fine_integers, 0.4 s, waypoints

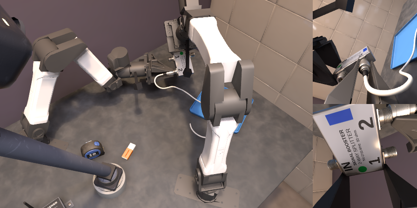R 466 -104 199, 60 32 -73, -49 87 -2, 59. L 387 -89 155, 33 -94 7, -16 -13 -98, 19. Camera -240 -221 783, 60 17 -78, 28 -96 0
46636,-10410,19908,-6187,23225,2130,5945,38719,-8924,15545,-5457,19969,-22178,1894

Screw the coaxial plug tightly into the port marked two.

46624,-10430,19902,-6246,23249,2270,4976,38788,-8987,15390,-568,19726,-18266,934
